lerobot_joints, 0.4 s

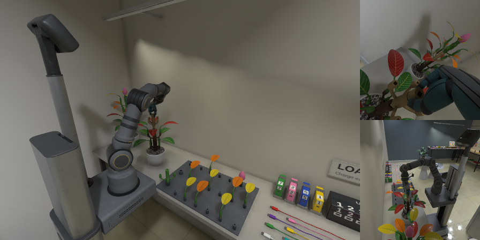R joints 23 22 47 81 19 71 -74, 457 203 363, 0 0 -100, 0 100 0, 8, tips 14 23 104, 14 51 105, 5 38 52. Torso joints 581. Base. Camera -283 -624 715, 74 59 -34, 62 -78 -2
{"j1.pos": 22.8, "j2.pos": 22.1, "j3.pos": 47.4, "j4.pos": 80.8, "j5.pos": 19.4, "j6.pos": 70.7, "j7.pos": -73.9, "grip.pos": 10, "thumb_x.pos": 13.8, "thumb_y.pos": 23.5, "thumb_z.pos": 104.3, "index_x.pos": 14.2, "index_y.pos": 50.9, "index_z.pos": 105.2, "middle_x.pos": 5.3, "middle_y.pos": 37.8, "middle_z.pos": 52.3, "t1.pos": 581.4, "forward.pos": 0.0, "left.pos": 0.0, "turn_left.pos": 0.0}

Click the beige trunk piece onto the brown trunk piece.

{"j1.pos": 23.1, "j2.pos": 22.2, "j3.pos": 47.4, "j4.pos": 82.4, "j5.pos": 19.6, "j6.pos": 69.2, "j7.pos": -74.8, "grip.pos": 0, "thumb_x.pos": 15.9, "thumb_y.pos": 40.2, "thumb_z.pos": 99.2, "index_x.pos": 15.9, "index_y.pos": 36.3, "index_z.pos": 99.6, "middle_x.pos": 5.3, "middle_y.pos": 37.8, "middle_z.pos": 52.2, "t1.pos": 581.4, "forward.pos": 0.0, "left.pos": 0.0, "turn_left.pos": 0.0}
